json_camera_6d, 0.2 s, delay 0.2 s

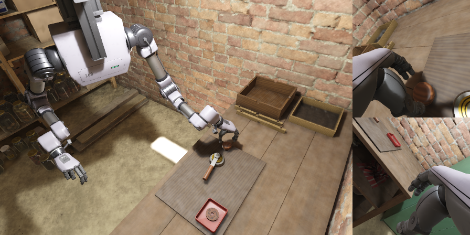R -461 289 1002, 17 92 36, 83 6 -56, 66, tips 15 6 125, 24 87 125, 5 87 126, -11 40 66, -27 38 59. L 284 123 1173, 8 74 66, -99 14 -4, 59, tips 15 -10 125, 24 -84 126, 5 -84 126, -11 -40 66, -27 -38 59. Base. Camera 982, -8 -74 -66
{"right": {"position": [-0.461, 0.289, 1.002], "rotation": [0.534, -0.392, 0.749, 0.828, 0.060, -0.558], "gripper": 0.066, "thumb": [0.015, 0.006, 0.125], "index": [0.024, 0.087, 0.125], "middle": [0.005, 0.087, 0.126], "ring": [-0.011, 0.040, 0.066], "little": [-0.027, 0.038, 0.059]}, "left": {"position": [0.284, 0.123, 1.173], "rotation": [0.127, 0.654, -0.746, -0.989, 0.142, -0.044], "gripper": 0.059, "thumb": [0.015, -0.010, 0.125], "index": [0.024, -0.084, 0.126], "middle": [0.005, -0.084, 0.126], "ring": [-0.011, -0.040, 0.066], "little": [-0.027, -0.038, 0.059]}, "base": [0.000, 0.000, 0.000]}

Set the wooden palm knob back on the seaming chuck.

{"right": {"position": [-0.461, 0.289, 1.001], "rotation": [0.534, -0.392, 0.749, 0.828, 0.060, -0.558], "gripper": 0.066, "thumb": [0.015, 0.006, 0.124], "index": [0.025, 0.087, 0.125], "middle": [0.005, 0.087, 0.126], "ring": [-0.012, 0.041, 0.065], "little": [-0.027, 0.038, 0.060]}, "left": {"position": [0.285, 0.132, 1.181], "rotation": [0.255, 0.629, -0.734, -0.964, 0.226, -0.141], "gripper": 0.048, "thumb": [0.015, -0.016, 0.124], "index": [0.024, -0.083, 0.125], "middle": [0.005, -0.081, 0.125], "ring": [-0.012, -0.040, 0.066], "little": [-0.027, -0.038, 0.059]}, "base": [0.000, 0.000, 0.000]}
